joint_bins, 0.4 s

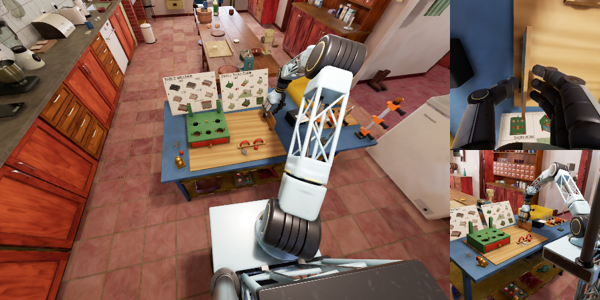R joints 27 51 13 78 -8 54 -108, 809 -248 111, -1 7 -100, -6 100 7, 24, tips 0 -25 176, 30 22 178, 0 23 178, -30 22 179. Torso joints 560. Base. Camera 12 193 860, 57 -8 -82, -14 -99 0

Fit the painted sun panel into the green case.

128 130 128 128 128 126 128 40 128 128 128 128 128 128 128 128 128 128 128 128 128 128 128 128
